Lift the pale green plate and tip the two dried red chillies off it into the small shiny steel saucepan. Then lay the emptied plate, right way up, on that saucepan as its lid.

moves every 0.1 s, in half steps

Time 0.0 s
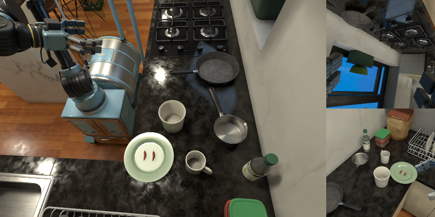C559 R436596386568548555438498579120

R500498502
R503506496496500499500
R502518488493500496500
R501540474485502493500
R499564455475502491500
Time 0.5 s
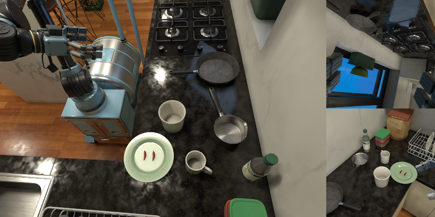C559 R436602382571550551439506579120

R499582443468502488500
R501592435464502487486
R499594434462504486500
R497594430462504486473
R497592432462504486500
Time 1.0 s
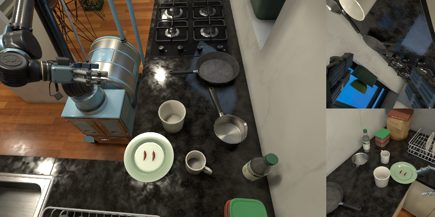C559 R435625365578553534443537573090

R497592430462504486479
R497592434462506488500
R495592432462506488481
R494590436462504488500
R495590434462504486481
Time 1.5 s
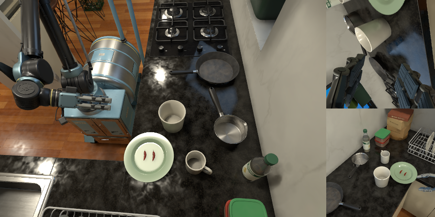C559 R434649348585550514452565558058

R496588436462506486500
R494588436462506488481
R494586438462506488500
R492584437463506489482
R493578442463504489500
